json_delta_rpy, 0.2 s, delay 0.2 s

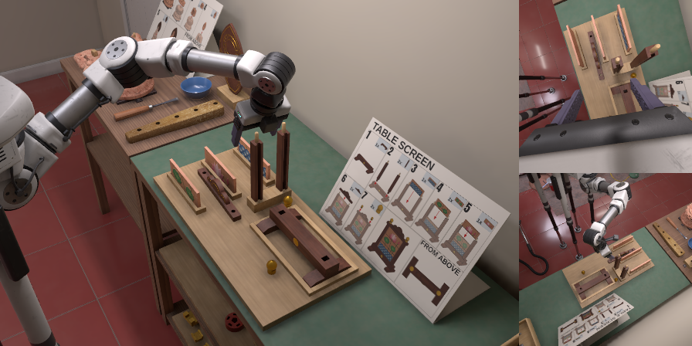R 651 -361 305, 20 35 -91, 87 -49 0, 86. Base. Camera -207 -950 1043, 64 43 -63, 56 -83 0

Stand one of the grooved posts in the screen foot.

{"arm": {"position": {"x": 3.9, "y": -0.1, "z": 0.2}, "rotation": {"roll": 0.4, "pitch": -0.3, "yaw": 0.9}}}
